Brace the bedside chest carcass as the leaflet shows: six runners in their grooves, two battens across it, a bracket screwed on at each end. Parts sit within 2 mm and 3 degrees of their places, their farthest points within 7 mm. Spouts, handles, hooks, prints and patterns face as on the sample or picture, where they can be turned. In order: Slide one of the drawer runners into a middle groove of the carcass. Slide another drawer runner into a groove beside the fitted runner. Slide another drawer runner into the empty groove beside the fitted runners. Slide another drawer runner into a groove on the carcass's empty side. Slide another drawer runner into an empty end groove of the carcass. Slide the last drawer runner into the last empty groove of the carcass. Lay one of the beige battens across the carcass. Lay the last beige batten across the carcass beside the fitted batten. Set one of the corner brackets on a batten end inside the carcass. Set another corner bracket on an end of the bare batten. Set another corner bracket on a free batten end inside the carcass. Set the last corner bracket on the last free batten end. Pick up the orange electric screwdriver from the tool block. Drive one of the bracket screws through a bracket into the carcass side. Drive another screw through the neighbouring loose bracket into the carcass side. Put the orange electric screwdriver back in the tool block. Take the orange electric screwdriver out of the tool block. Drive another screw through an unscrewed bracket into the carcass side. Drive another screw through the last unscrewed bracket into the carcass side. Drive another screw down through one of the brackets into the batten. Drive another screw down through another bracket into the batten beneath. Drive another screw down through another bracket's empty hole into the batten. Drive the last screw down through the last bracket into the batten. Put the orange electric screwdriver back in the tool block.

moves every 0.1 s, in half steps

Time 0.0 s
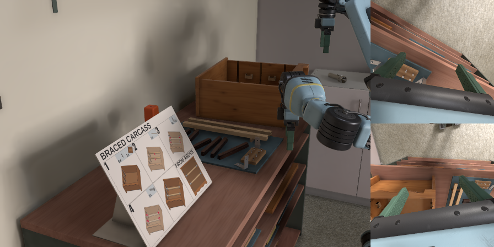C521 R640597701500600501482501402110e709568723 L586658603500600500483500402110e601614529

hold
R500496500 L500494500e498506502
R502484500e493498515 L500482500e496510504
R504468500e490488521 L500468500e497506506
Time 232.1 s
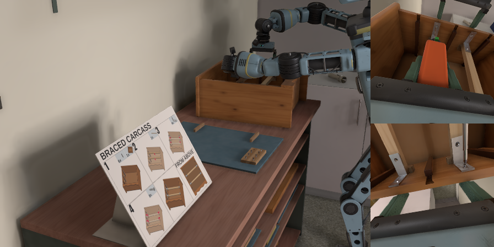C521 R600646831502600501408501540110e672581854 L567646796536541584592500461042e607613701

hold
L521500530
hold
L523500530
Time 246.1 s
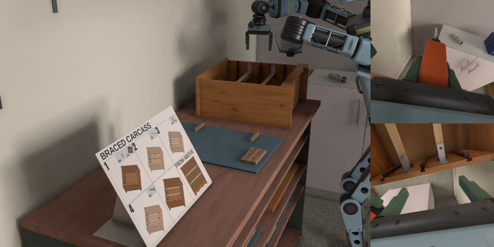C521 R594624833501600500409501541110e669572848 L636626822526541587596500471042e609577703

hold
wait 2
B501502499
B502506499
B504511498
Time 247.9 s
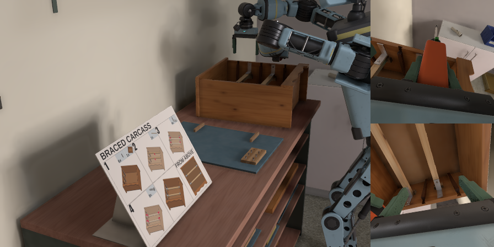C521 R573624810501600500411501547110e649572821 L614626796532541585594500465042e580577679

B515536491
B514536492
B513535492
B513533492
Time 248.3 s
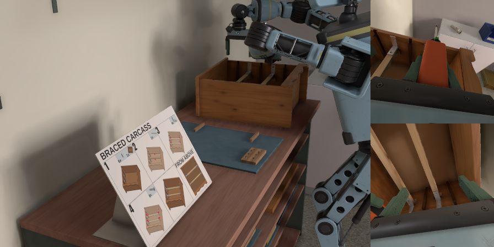C521 R564624801501600500413501549110e640572809 L604626786534541585593500463042e567577670

B512530493
B511527493
B509524494
B508521495
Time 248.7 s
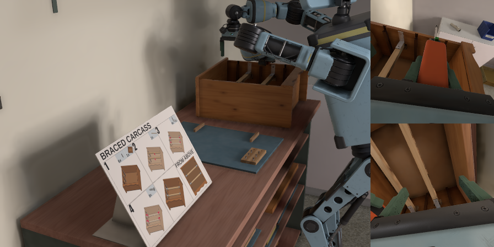C521 R557624794501600500414501551110e633572801 L596626778536541584592500461042e557577663

B507518496
B506514497
B504510498
B502506498
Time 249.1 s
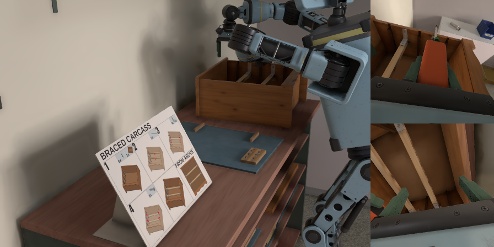C521 R552624790501600500414501551110e629572797 L592626774537541584592500460042e552577659

hold
hold
hold
hold
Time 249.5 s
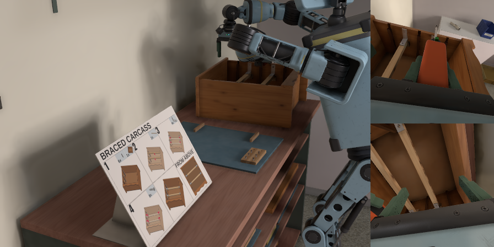C521 R553624790501600500414501552110e629572796 L592626774537541583591500460042e551577659

hold
hold
hold
R511502509 L500514496
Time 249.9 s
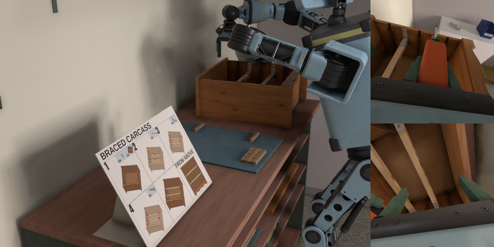C521 R553624790501600500414501552110e629572796 L592626774537541583591500460042e551577659

R524506522500498500500 L497530494
R546510542500496500500 L498550496
R564512560500496500500 L500562500
R582516577500494500500 L505566506
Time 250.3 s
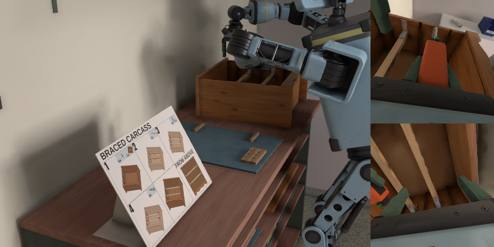C521 R562626799501600500413501550110e638574804 L592637773537541583591500460042e550583660

R592520584500492500500 L507556511
R595520587500494500500e595514543 L507536513
R595520587500494500500e594516535 L505518512
R595520585500492500500e593524529 L505506506
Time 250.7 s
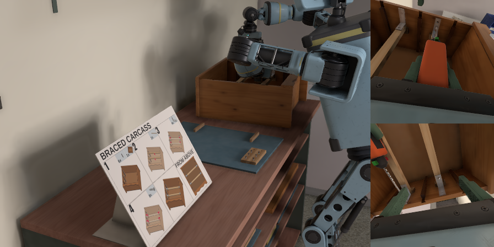C521 R582630818500600500411500545110e659577814 L593646776537541583591500460042e551589664

R592522584500492500500e584524522
R577528571
R561538554500496500500
R541546534
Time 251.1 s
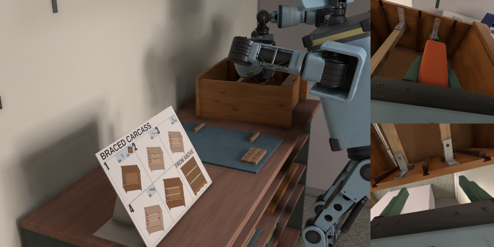C521 R600637833500600500409500541110e675583817 L594646776537541583591500460042e552590665

R520546516
R506540503
R500528498
R500514498
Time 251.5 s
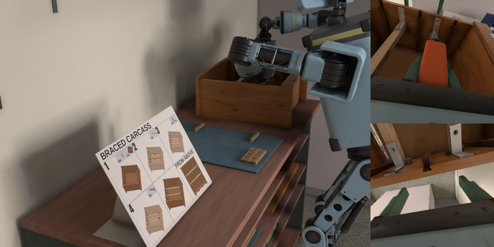C521 R602645835500600500409500540110e677587818 L593646776537541583592500460042e551590665

hold
hold
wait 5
R498500496
R497500492500500498500
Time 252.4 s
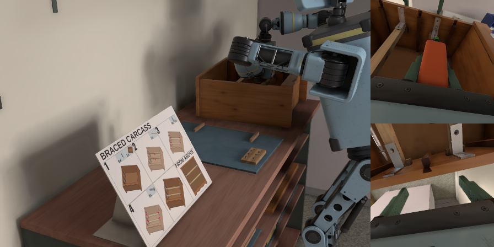C521 R602646835500600500409500541110e677587818 L593646776537541583591500460042e551590665

R495502488
R493502485500500498500
R492502483500500496500
R493500485
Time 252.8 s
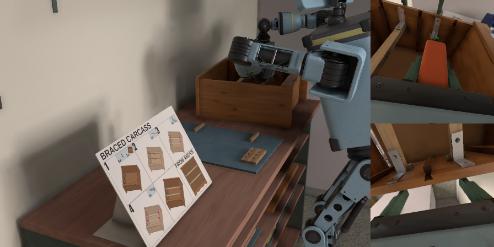C521 R601646832502600500409502541110e675586818 L593646776537541583592500460042e551590665

R495500490
hold
R500500498
hold
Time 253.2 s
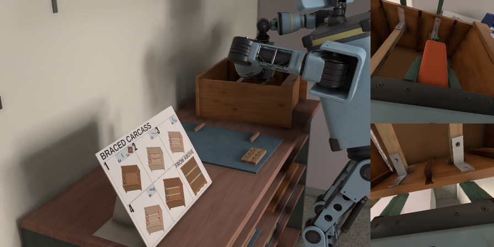C521 R600646831503600500409503540110e674586818 L593646776537541583591500460042e552590665

R500500498 L500498500
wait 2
L502498504
L503494508
L505492512
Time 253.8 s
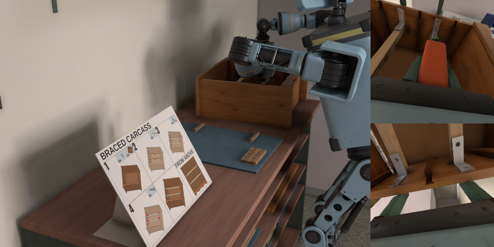C521 R600646831503600500409503540110e674586818 L594646777537541583592500460042e552590665

L507492513
L507494513
L505496512
hold
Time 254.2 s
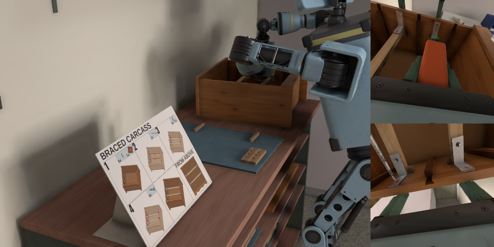C521 R600646831503600500409503540110e674586818 L595645780537541583591500460042e553590668

L502498502
hold
hold
hold
L500500500
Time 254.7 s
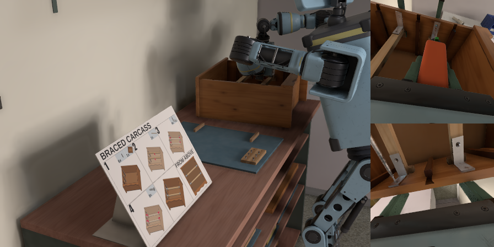C521 R600646831503600500409503540110e674586818 L595645781537541583592500460042e554590668

L500500502
L502500504
L503500506
L503500506
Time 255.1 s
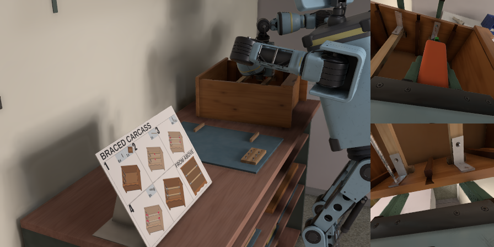C521 R600646831503600500409503540110e674586818 L596645782537541583591500460042e554590669

L502500504
hold
hold
hold
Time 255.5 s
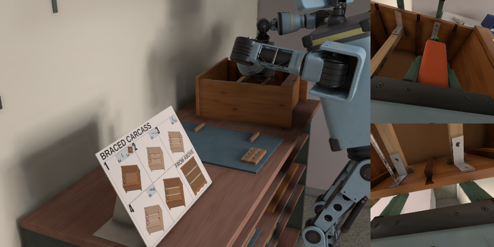C521 R600646831503600500409503540110e675586818 L596645782537541583592500460042e554591670

hold
L502500502
L504500504
hold
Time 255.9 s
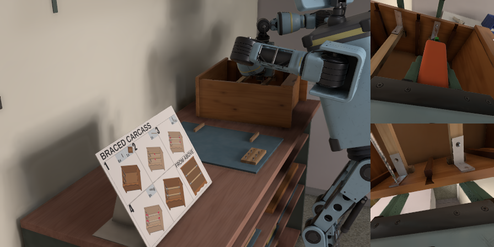C521 R600646831503600500409503540110e675586818 L596646782537541583592500460042e555591670

L505496506
hold
hold
hold
